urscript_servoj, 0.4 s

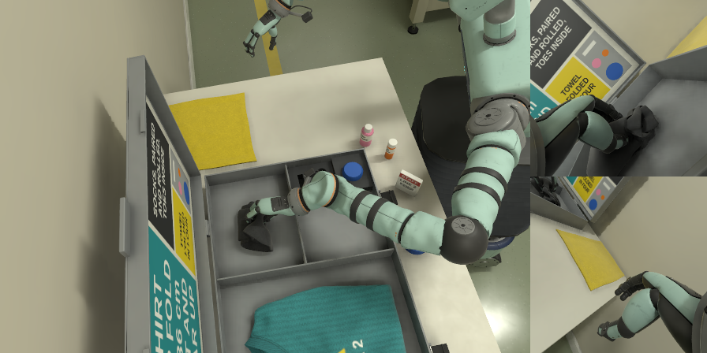R joints 102 55 -63 82 96 -63 35, 708 -90 107, 14 10 -99, 81 57 17, 51, tips 12 7 105, 18 71 105, 3 71 105. L joints 78 94 -68 108 41 -53 100, 662 418 42, 43 11 -90, -87 -23 -44, 10, tips 8 -30 103, 18 -50 104, 4 -54 105. Torso joints 95. Base. Camera 522 856 1024, 12 -49 -86, -99 -11 -7
servoj([1.7758, 0.9609, -1.0966, 1.4374, 1.6675, -1.1022, 0.6195]) # right
rq_move(94) # right
set_thumb([0.012, 0.007, 0.105]) # right
set_index([0.018, 0.071, 0.105]) # right
set_middle([0.003, 0.071, 0.105]) # right
servoj([1.3581, 1.6477, -1.1836, 1.8803, 0.7180, -0.9315, 1.7436]) # left
rq_move(225) # left
set_thumb([0.008, -0.030, 0.103]) # left
set_index([0.018, -0.050, 0.104]) # left
set_middle([0.004, -0.054, 0.105]) # left
set_torso([0.095])
set_base([0.000, 0.000, 0.0000])

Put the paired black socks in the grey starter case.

servoj([1.3837, 1.6507, -1.1906, 1.8705, 0.8116, -0.9341, 1.6784]) # left
rq_move(255) # left
set_thumb([0.014, -0.044, 0.098]) # left
set_index([0.018, -0.042, 0.101]) # left
set_middle([0.004, -0.047, 0.103]) # left
set_base([0.000, 0.000, 0.0001])
